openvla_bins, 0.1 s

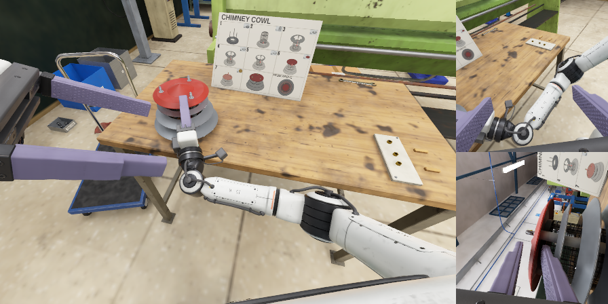R -136 -150 573, -20 -89 40, -6 42 90, 30. L -114 -28 258, 79 10 60, 41 64 -65, 128. Base. Camera 476, 0 -65 -76

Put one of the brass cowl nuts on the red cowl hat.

130 133 124 128 128 128 59 128 128 128 128 128 128 255 128 128 128
